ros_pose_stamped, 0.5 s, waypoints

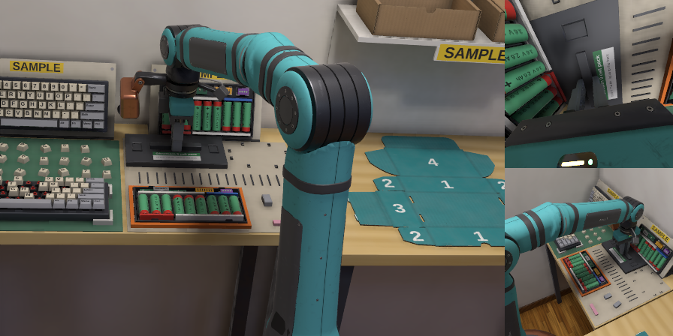R 671 -52 27, 0 0 -100, -94 35 0, 15. Camera -721 670 917, 72 -47 -51, -49 -86 12
pose: {position: {x: 0.6709, y: -0.0516, z: 0.0271}, orientation: {x: -0.570, y: 0.822, z: 0.001, w: 0.001}}
gripper: {position: 0.0150}

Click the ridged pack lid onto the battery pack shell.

pose: {position: {x: 0.6547, y: -0.0458, z: 0.0385}, orientation: {x: -0.570, y: 0.822, z: 0.001, w: 0.002}}
gripper: {position: 0.0000}
